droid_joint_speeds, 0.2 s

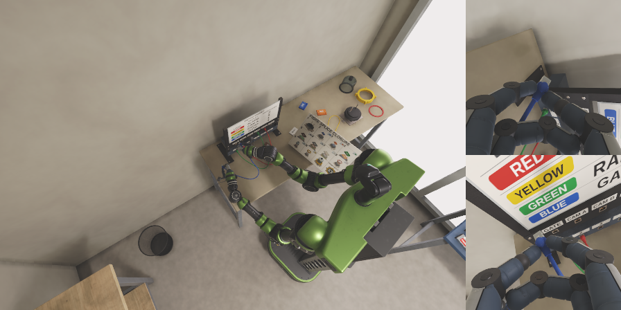R joints -25 24 105 5 -55 130, 714 25 1131, 76 -10 -64, -39 -86 -33, 0, tips 0 -11 146, 12 12 147, -12 -22 98. L joints 7 8 96 -93 38 -96, 719 176 1022, 83 -29 -48, 32 -47 83, 0, tips 0 6 144, 12 -16 146, -12 22 97. Torso joints 648. Base. Camera 141 541 2552, 36 -27 -89, -68 -73 -5

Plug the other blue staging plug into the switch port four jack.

[0.07, -0.09, -0.13, 0.24, 0.12, -0.12, 1.00, 0.000, 0.000, 0.000, 0.000, 0.000, 0.000, 0.000, 0.000, 0.000, 0.13, 0.20, -0.09, -0.37, 0.63, -0.09, 1.00, 0.000, 0.000, 0.000, 0.000, 0.000, 0.000, 0.000, 0.000, 0.000, 0.000, 0.000, 0.000, 0.00]
